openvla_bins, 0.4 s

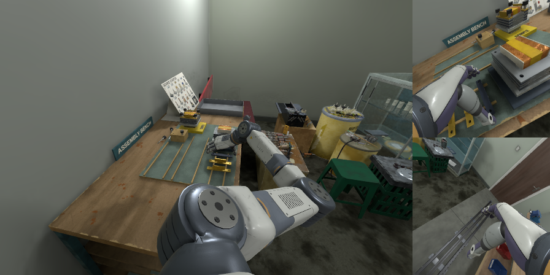R 570 250 130, 0 85 52, 99 -6 10, 96, tips 15 -12 123, 21 106 124, 4 106 125, -13 107 122, -28 104 102. L 81 69 861, 2 66 75, 96 20 -20, 96, tips 15 18 120, 21 -112 121, 4 -112 122, -12 -113 118, -28 -110 98. Base. Head 83 31. Camera 552, 0 -85 -52

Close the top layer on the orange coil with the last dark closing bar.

128 128 128 128 128 128 255 128 128 128 128 128 128 128 128 128 128 128 128 128 128 128 128 133 131 128 128 128 255 128 128 128 128 128 128 128 128 128 128 128 128 128 128 128 128 128 128 128 128
